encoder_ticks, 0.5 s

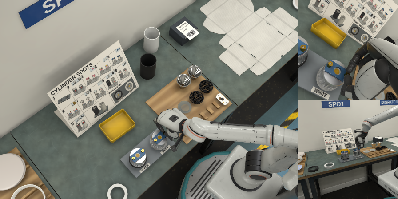R joints -28 -18 129 -43 48 41, 482 161 87, 1 2 -100, 99 -13 0, 0, tips 24 52 154, 27 80 156, 9 64 89, -14 61 79, -31 59 72. Torso joints 325. Base. Camera 214 678 1566, 26 -36 -89, -76 -65 4
1730,1838,3518,1557,2593,2519,0,24,52,154,27,80,156,9,64,89,-14,61,79,-31,59,72,325,0,0,2048

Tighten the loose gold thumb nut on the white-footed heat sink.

1614,2004,3362,1320,3043,2949,0,26,60,151,28,72,152,9,63,89,-14,62,79,-31,59,72,325,0,0,2048
